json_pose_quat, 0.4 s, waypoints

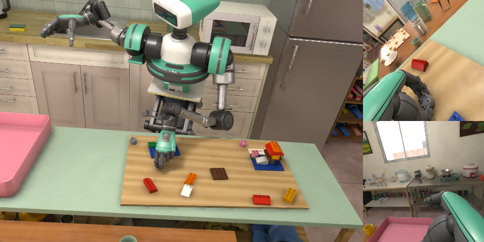R 388 -426 1225, 77 -11 -63, 6 -97 24, 96, tips 15 -12 123, 21 106 124, 4 106 125, -13 107 122, -28 104 102. L 531 62 833, 0 0 -100, -100 -9 0, 25, tips 15 -27 124, 24 -66 125, 6 -67 125, -10 -41 58, -21 -40 52. Base. Camera 1468 273 1677, -83 -13 -55, -21 97 10
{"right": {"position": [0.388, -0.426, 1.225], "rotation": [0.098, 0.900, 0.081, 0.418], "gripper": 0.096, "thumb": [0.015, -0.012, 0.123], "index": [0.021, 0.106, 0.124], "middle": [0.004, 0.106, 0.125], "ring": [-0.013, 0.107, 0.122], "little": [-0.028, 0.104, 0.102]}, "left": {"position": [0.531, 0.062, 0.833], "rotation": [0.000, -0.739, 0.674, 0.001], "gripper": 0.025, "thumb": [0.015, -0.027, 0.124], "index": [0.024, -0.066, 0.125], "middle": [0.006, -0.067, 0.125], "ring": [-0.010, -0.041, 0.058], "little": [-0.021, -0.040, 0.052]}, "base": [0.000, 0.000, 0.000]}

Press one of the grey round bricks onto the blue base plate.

{"left": {"position": [0.517, 0.062, 0.853], "rotation": [0.012, -0.743, 0.669, -0.022], "gripper": 0.010, "thumb": [0.016, -0.042, 0.120], "index": [0.023, -0.058, 0.123], "middle": [0.006, -0.059, 0.122], "ring": [-0.010, -0.042, 0.056], "little": [-0.021, -0.041, 0.052]}}
